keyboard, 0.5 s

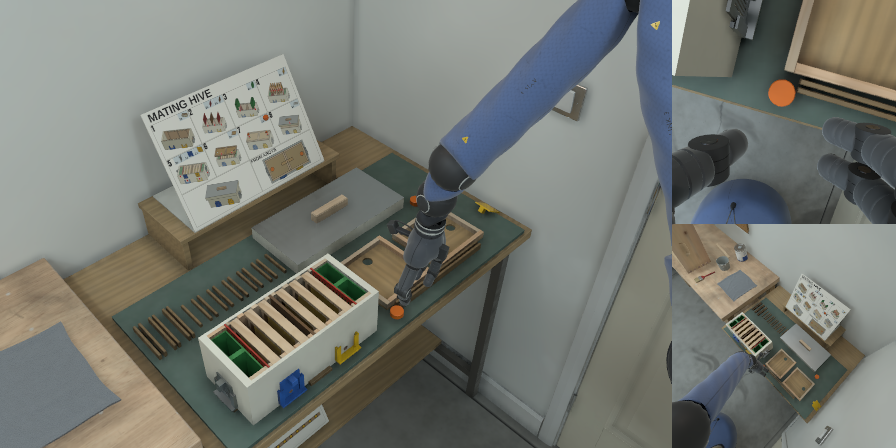R 162 1061 986, -9 99 5, 56 0 83, 55, tips 0 -39 177, 15 38 178, -15 38 178. Base. Camera 1189, -1 66 75, 100 1 0

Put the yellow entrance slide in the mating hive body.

> d64 f12 w98 q14 l8
